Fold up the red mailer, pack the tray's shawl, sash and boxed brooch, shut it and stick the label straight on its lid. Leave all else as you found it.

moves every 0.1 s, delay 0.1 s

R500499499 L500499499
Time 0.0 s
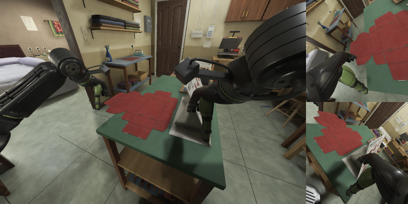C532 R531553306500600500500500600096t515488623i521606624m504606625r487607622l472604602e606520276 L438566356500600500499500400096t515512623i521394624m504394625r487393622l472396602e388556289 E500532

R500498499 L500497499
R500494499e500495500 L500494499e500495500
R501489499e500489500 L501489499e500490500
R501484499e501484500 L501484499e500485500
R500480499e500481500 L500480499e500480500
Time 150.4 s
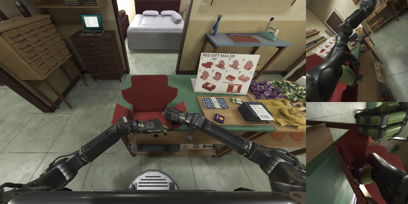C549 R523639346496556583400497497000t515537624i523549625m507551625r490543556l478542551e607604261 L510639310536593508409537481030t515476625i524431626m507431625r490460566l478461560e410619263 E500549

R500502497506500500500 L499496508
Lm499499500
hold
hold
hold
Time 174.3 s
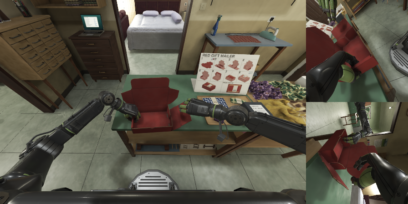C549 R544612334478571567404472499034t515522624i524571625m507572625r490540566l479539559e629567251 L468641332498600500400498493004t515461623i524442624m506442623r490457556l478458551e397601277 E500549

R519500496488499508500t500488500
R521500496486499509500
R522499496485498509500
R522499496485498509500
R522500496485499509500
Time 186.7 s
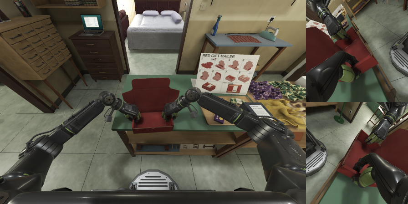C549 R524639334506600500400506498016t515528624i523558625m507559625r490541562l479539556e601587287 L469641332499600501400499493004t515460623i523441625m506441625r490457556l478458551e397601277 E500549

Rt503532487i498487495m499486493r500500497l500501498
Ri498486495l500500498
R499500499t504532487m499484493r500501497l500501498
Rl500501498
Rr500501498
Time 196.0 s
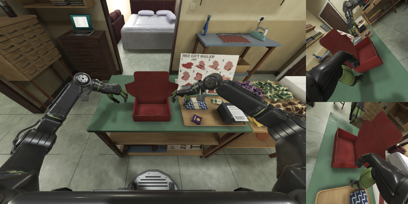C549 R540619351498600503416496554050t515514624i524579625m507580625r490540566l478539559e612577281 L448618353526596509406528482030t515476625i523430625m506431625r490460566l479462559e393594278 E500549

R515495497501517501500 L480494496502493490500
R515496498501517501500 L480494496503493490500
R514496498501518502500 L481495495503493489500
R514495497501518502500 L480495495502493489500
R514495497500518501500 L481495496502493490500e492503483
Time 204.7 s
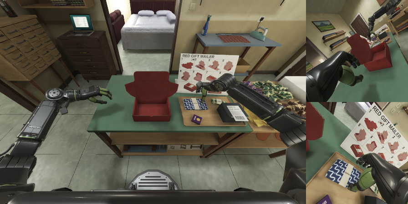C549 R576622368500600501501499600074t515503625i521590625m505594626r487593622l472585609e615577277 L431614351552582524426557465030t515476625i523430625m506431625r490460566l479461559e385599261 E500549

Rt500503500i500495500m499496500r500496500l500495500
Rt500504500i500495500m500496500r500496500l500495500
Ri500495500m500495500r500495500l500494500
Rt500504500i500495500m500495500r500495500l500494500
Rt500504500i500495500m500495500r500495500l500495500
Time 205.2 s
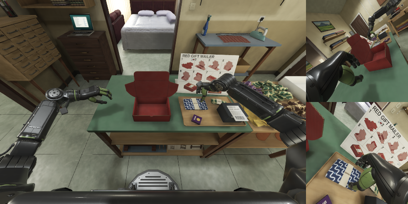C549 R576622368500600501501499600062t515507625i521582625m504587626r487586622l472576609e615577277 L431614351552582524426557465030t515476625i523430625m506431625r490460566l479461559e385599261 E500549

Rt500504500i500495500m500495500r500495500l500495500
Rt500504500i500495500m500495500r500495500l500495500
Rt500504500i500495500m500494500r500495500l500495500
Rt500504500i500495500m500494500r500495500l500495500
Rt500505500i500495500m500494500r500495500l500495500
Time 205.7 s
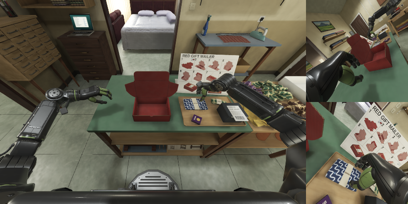C549 R576622368500600501501499600048t515514625i521574625m504578626r488578622l472568609e615577277 L431614351552582524426557465030t515476625i523430625m506431625r490460566l479461559e385599261 E500549

Rt500505500i500495500m500494500r500495500l500495500
Rt500505500i500495500m500494500r500495500l501495500
Rt500505500i500495500m500494500r500494500l501495500
Rt500506500i500495500m500494500r500494500l500495500
Rt500506500i500495500m500494500r500494500l500495500
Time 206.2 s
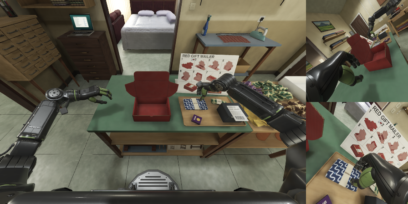C549 R576622368500600501501499600031t515521625i521566625m504569626r488569622l473560609e615577277 L431614351552582524426557465030t515476625i523430625m506431625r490460566l479461559e385599261 E500549

Rt500506500i500495500m500494500r500494500l500495500
Rt500506500i500495500m500494500r500494500l500495500
Rt500506500i500495500m500494500r500494500l500496500
Rt500506500i500494500m500494500r500494500
Rt500506500i500494500m500494500r500494500
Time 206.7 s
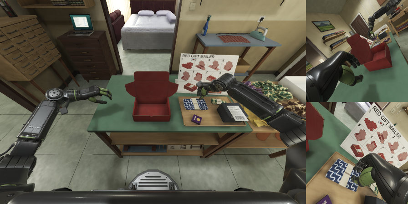C549 R576622368500600501501499600014t515530625i521558626m504559626r488560622l472554609e615577277 L431614351552582524426557465030t515476625i523430625m506431625r490460566l479461559e385599261 E500549

Rt500506500i500494500m500494500r500494500
Rt500506499i500494499m500493499r500494500
Rt500498499i500502500m500505499r500505500l500506500
R500503500t500485500i500520500m500515500r500519500l500521500
R500507501t500472500i500534500m500529500r500531500l500527501
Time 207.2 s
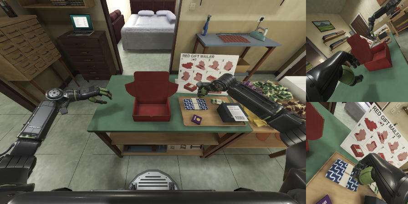C549 R576623369500600501501499600013t515531624i521558626m504560625r487561622l472561610e615577277 L431614351552582524426557465030t515476625i523430625m506431625r490460566l479461559e385599261 E500549

R500510501t500465500i500533501m500531501r500535500l500535497
R500510501t500468498i500536497m500540498r500537498l500530493
R500510501t500468493i500530493m500532495r500526495l499528487
R500509501t500480493i500521492m500520495r500516495l500518489
R500509501t500489495i500510495m500511496r500510496
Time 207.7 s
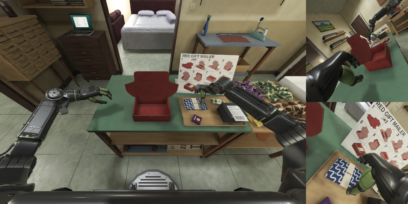C549 R576628370500600501501499600096t515482620i521611621m504610622r487610619l471609599e614579277 L431614351552582524426557465030t515476625i523430625m506431625r490460566l479461559e385599261 E500549

R500510501499500500500t501496498m500505498l501504497
R500511500
R500512500r500501499
R500514499t499500500
R500515499
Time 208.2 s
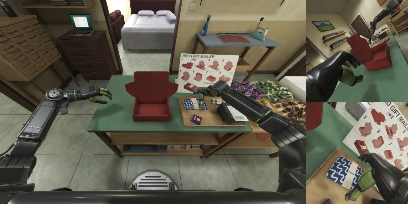C549 R576635370500600499501501600096t516479618i521615619m504615620r487616616l472613596e612582278 L431614351552582524426557465030t515476625i523430625m506431625r490460566l479461559e385599261 E500549

R500514499
R501513499
R500509499
hold
R500499499
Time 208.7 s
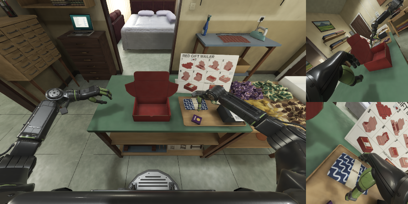C549 R576641370500600500501500600096t515479618i521615619m504615620r487616616l472613596e611584278 L431614351552582524426557465030t515476625i523430625m506431625r490460566l479461559e385599261 E500549

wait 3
R500500499
R500502499
R500504499
R500504499
R500505499
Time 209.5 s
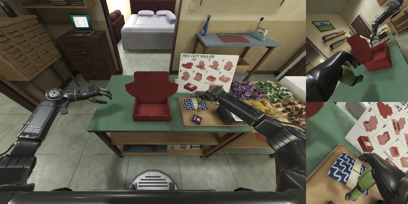C549 R576643370500600500501500600096t515479618i521615619m504615620r487616616l472613596e611585278 L431614351552582524426557465030t515476625i523430625m506431625r490460566l479461559e385599261 E500549

R501505499
R501505499
R500505499
R500506499
R500506499
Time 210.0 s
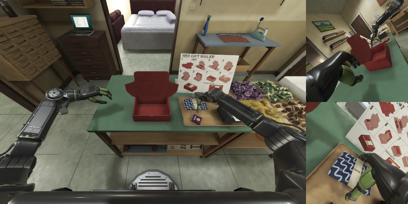C549 R576646370500600500501500600096t515479618i521616618m504616620r487616616l472613596e610586278 L431614351552582524426557465030t515476625i523430625m506431625r490460566l479461559e385599261 E500549

R501506498i500499501
R501504498
Ri500498502
R500499499i500497502
hold
Ri500496502
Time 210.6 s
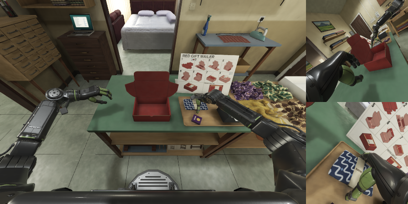C549 R576648370500600500501500600096t515479618i521617619m504616620r487616616l472613596e610587278 L431614351552582524426557465030t515476625i523430625m506431625r490460566l479461559e385599261 E500549

Ri500496501
Ri500495501
hold
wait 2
Rt500502501i500502499m500497502r500498501l500497502
R500499500t500504502i500503498m500495503r500495503l500495504
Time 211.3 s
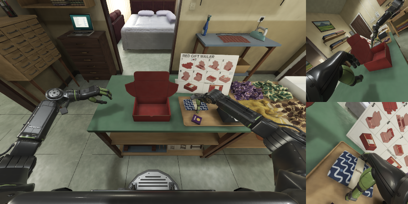C549 R576648370500600500501500600096t515479618i521613619m504616620r487616616l472613596e610587278 L431614351552582524426557465030t515476625i523430625m506431625r490460566l479461559e385599261 E500549

Rt500504502m500494503l500495504
R500499500t500503502i500503499m500493503r500496503l500495504
Rt500503502i500503499m500493503r500496503l500496503
Rt500503502i500503499m500493503r500495502l500495503
Rt500504502m500493503r500494501l500496503
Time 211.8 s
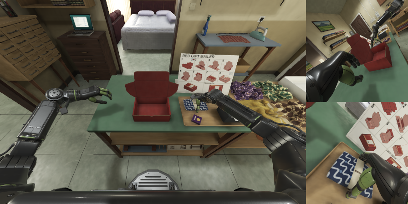C549 R576647371500600500501500600096t515484621i521618617m504613623r487610621l472605602e610587278 L431614351552582524426557465030t515476625i523430625m506431625r490460566l479461559e385599261 E500549

Rt500501500m500493502r500498500
Rt500499500m500492502r500501500
Rt500499499m500497500l500496502
R501500498t500507502i500496502m500496501l500506497
Rt500515504i500492503m501494501r501498501l500506497
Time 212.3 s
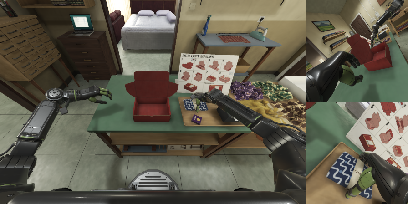C549 R576647371500600501501499600096t515483621i521619616m504611624r487609621l472598606e610587278 L431614351552582524426557465030t515476625i523430625m506431625r490460566l479461559e385599261 E500549

R500499499t500520505i500490504m500492502r501497501
R500499499r501495501
Rm500491501r500494502
hold
Rm500491502
R500498499
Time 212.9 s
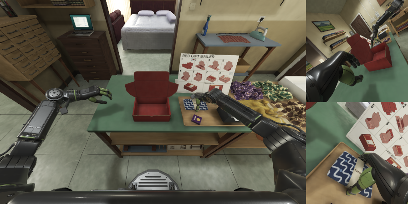C549 R576647371500600500501500600096t516489623i521611620m504610624r487610621l472605602e610586278 L431614351552582524426557465030t515476625i523430625m506431625r490460566l479461559e385599261 E500549

R500488499
R500475499
R500462500t498515503m501492501r501494502
R500457499
R500454499
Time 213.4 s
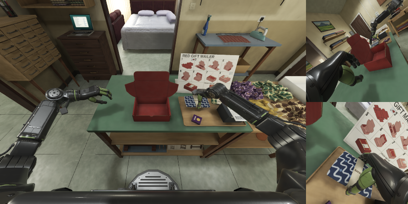C549 R576633371500600500501500600096t517489623i521611620m504610624r487610621l472605602e612582278 L431614351552582524426557465030t515476625i523430625m506431625r490460566l479461559e385599261 E500549

R500457495501499500500
R501470477505499500500t497515502
R501484456508500500500
R501490445510500501500
R497491447510499501500e525482456
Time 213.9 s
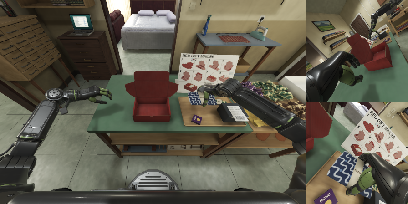C549 R576619356500599511501489599096t516489623i521611620m504610624r487610621l472605602e623575264 L431614351552582524426557465030t515476625i523430625m506431625r490460566l479461559e385599261 E500549

R479495465507499500500e509493482
R460499486503500500500
R450500498502500501500
R449500499502499500500
R451499498503499500500
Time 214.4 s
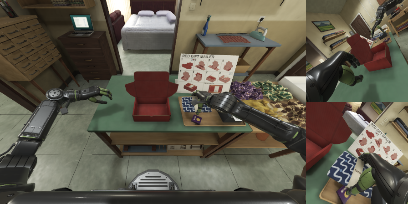C549 R557618347500598519500481598096t516489623i521611620m504610624r487610621l472605602e620581267 L431614351552582524426557465030t515476625i523430625m506431625r490460566l479461559e385599261 E500549

R451498496503499500500
R452499496503500500500e469520530
R452499497503500500500
R452499498503500500500
R453499498502500500500
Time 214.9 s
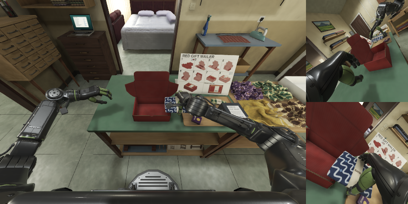C549 R531618346500597525500475597096t516489623i521611620m504610624r487610621l472605602e602592282 L431614351552582524426557465030t515476625i523430625m506431625r490460566l479461559e385599261 E500549

R455500501
R458500506501499500500e461507523
R459501509e462503521
R461501509e461503518
R461500509t497514503i500498501e460502516
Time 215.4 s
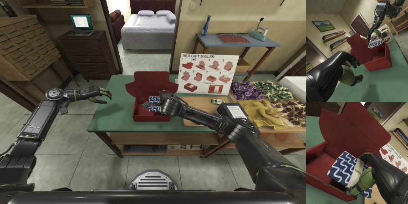C549 R508619350500597526499474597096t516489623i521611620m504610624r487610621l472605602e581596294 L431614351552582524426557465030t515476625i523430625m506431625r490460566l479461559e385599261 E500549

R464501508e463501513
R478499504
R493498501
hold
hold
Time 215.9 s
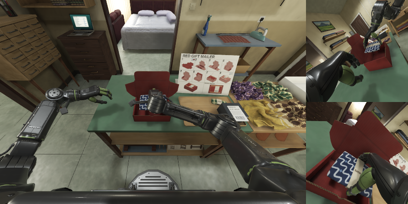C549 R497619352500597526499474597096t515489623i521611620m504610624r487610621l472605602e571597297 L432614351552582524426557465030t515476625i523430625m506431625r490460566l479461559e386599261 E500549

hold
hold
R497507504500501500500
R494516509
R496520507500501500500
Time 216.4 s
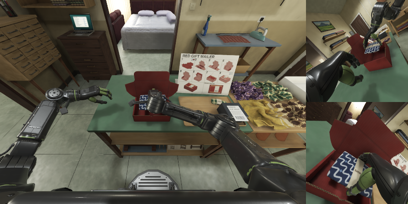C549 R496623355500597526500474597096t515489623i521611620m504610624r487610621l472605602e569598297 L431614351552582524426557465030t515476625i523430625m506431625r490460566l479461559e385599261 E500549

R500519502
R501519499
R501519499t499515503
R501519500497500500500e498502498
R501518500493500500500e497500501
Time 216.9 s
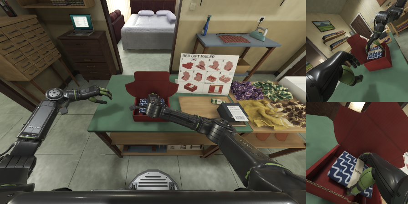C549 R495634355500597524500476597096t515489623i521611620m504610624r487610621l472605602e569601295 L431614351552582524426557465030t515476625i523430625m506431625r490460566l479461559e385599261 E500549

R501518501491500500500e495500501
R501518501491500501500
R501515501491500501500
R501512501492500500500
R501510502492500500500
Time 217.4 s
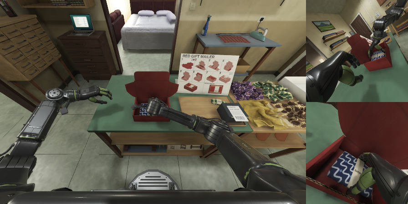C549 R495644356500600507500493600096t515489623i521611620m504610624r487610621l472605602e566602295 L431614351552582524426557465030t515476625i523430625m506431625r490460566l479461559e385599261 E500549

R501509502493500500500
R501505500496500500500
R501501499t500515503i500499500
hold
hold
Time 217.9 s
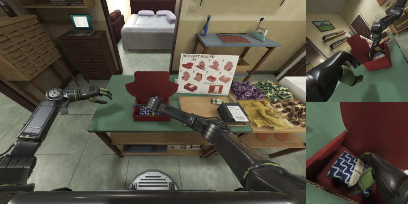C549 R495647356500600500500500600096t516489623i521611620m504610624r487610621l472605602e565602295 L431614351552582524426557465030t515476625i523430625m506431625r490460566l479461559e386599261 E500549

hold
hold
hold
R502498499
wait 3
Rt499507502m500496501r500497501
Rt500499500i500500501m500500501r500500501
Rt500498499i500503499m500502499r500502499l500502498
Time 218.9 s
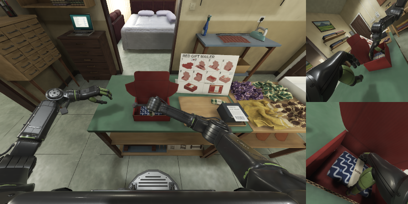C549 R496647356500600500500500600096t516487623i521612620m504611624r487610621l472605602e565602295 L431614351552582524426557465030t515476625i523430625m506431625r490460566l479461559e386599261 E500549

Rt500498499i500503498m500503498r500503498l500503498
Rt500499499m500502498r500502498
Ri500498501
Ri500494503
Ri500494503m500502499
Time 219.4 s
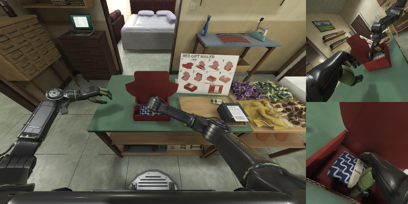C549 R496647356500600500500500600096t516486621i521612620m504612623r487613619l472608600e565602295 L431614351552582524426557465030t515476625i523430625m506431625r490460566l479461559e386599261 E500549

Ri500496502
Ri500497502
Ri500497502
Ri500496502m500503499
R501493499
R501484499i500495501
R501476499502500500500m500502499
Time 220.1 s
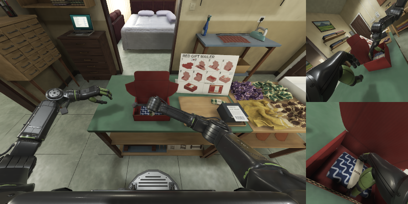C549 R496645356500600501500499600096t516485621i521608622m504614622r487613619l472608600e565601296 L431614351552582524426557465030t515476625i523430625m506431625r490460566l479461559e386599261 E500549

R501473498506500500500
R501472496509500500500e506494504
R500473496511500500500t500502500e506494504
R500470494509500500500m500499501
R501463489505500500500i500499500
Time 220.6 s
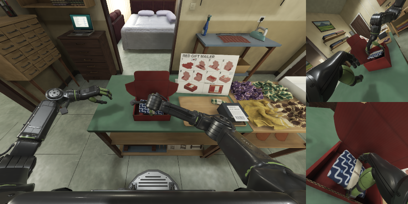C549 R496631355500599514501486599096t516485621i521607622m504615621r487613619l472608600e568598297 L431614351552582524426557465030t515476625i523430625m506431625r490460566l479461559e385599261 E500549

R501466489502500500500
R501482494t500502501
Rm500499500
hold
Ri499498501
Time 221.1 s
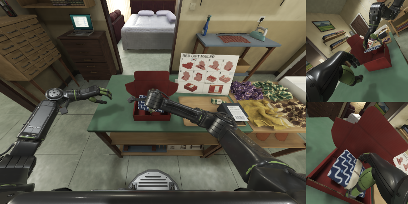C549 R496621353500598517501483598096t516485621i521608621m504613622r487613619l472608600e568596299 L431614351552582524426557465030t515476625i523430625m506431625r490460566l479461559e385599261 E500549

hold
hold
R518497494497500500500t499498498i500504498m500506496r500508494l500507495
R537496489494500500500t498492495i500508496r500507495
R546496487493500500500t498491494i500510495l500506495e539495490
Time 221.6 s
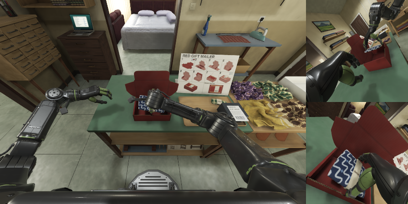C549 R501620351500599514501486599096t516484620i521610621m504616620r487617616l472611597e575596297 L432614351552582524426557465030t515476625i523430625m506431625r490460566l479461559e386599261 E500549

R546497487492500500500t497494496i500506497m500501499r501501499e538493489
R544496488492500500500t500498499r501499500e536493487
R543497488492500500500e535493484
R546497491495500500500
R550498495
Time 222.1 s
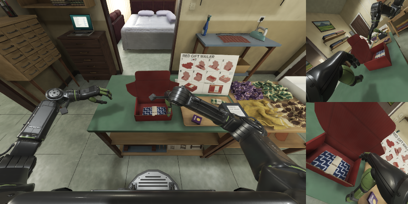C549 R524619345500600501501499600096t514476616i521617617m504618618r488619614l472615594e595592289 L431614351552582524426557465030t515476625i523430625m506431625r490460566l479461559e385599261 E500549

R551499497
R551499497
R550499497
R547499498500499500500
R533499503500493500500
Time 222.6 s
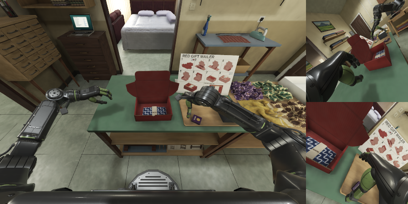C549 R551619343500600500500500600096t515476616i521617617m504618618r488619614l472615594e614586272 L431614351552582524426557465030t515476625i523430625m506431625r490460566l479461559e385599261 E500549

R518498509500486500500
R510498512500482500500
R509497513500481500500
R510497512500482500500
R510497511501482500500
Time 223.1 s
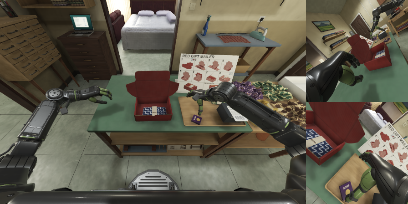C549 R560619349500600499472501596096t515476616i521617617m504618618r488619614l472615594e619581269 L431614351552582524426557465030t515476625i523430625m506431625r490460566l479461559e385599261 E500549

R510497511501482501500
R510497512500482500500
R509498512500482500500e498495508
R509498512501482500500
R510498512501482500500
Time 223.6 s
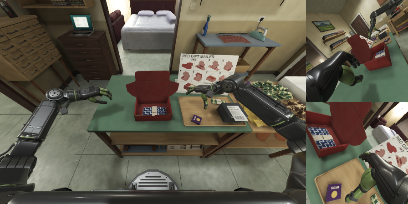C549 R565618355500600499442500581096t515476616i521617617m504618618r488619614l472615594e618578272 L431614351552582524426557465030t515476625i523430625m506431625r490460566l479461559e385599261 E500549

R509498511500481500500
R510497511500481500500
R510497512501482500500
R509497512501482499500
R509498512501481499500
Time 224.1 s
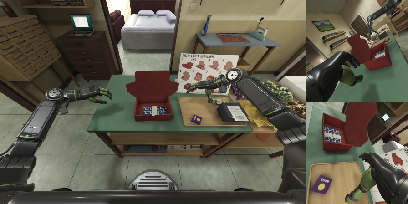C549 R570617362499600500418500557096t515476616i521617617m504618618r488619614l472615594e612578281 L431614351552582524426557465030t515476625i523430625m506431625r490460566l479461559e385599261 E500549

R509498512500481500500
R509498510500483500500
R506498506501489500500
hold
R501498499500500499500
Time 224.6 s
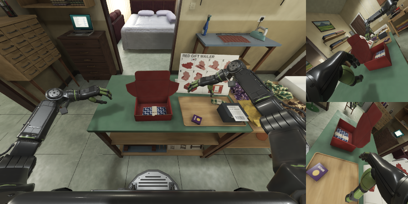C549 R574617367499600500405499532096t515476616i521617617m504618618r488619614l472615594e605576289 L431614351552582524426557465030t515476625i523430625m506431625r490460566l479461559e385599261 E500549

hold
hold
hold
hold
R499499499
hold
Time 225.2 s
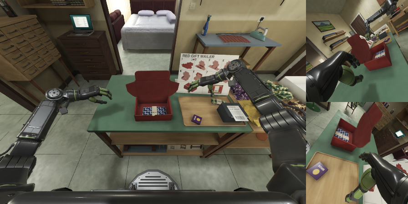C549 R574616368500600500405500532096t515476616i521617617m504618618r488619614l472615594e605576289 L431614351552582524426557465030t515476625i523430625m506431625r490460566l479461559e385599261 E500549

hold
hold
B500497500
B501488500
R501500499 B503475500
R504501499 B505462501
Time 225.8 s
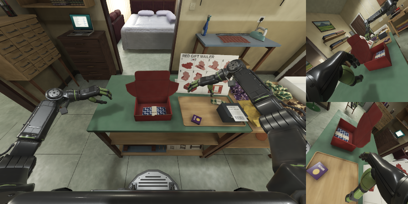C549 R575616368500600500405501532096t515476616i521617617m504618618r488619614l472615594e609576290 L432614351552582524426558465030t515476625i523430625m506431625r490460566l479461559e389599261 E500549

B506452501
B506445501
B506442500
B506443501
B506447501
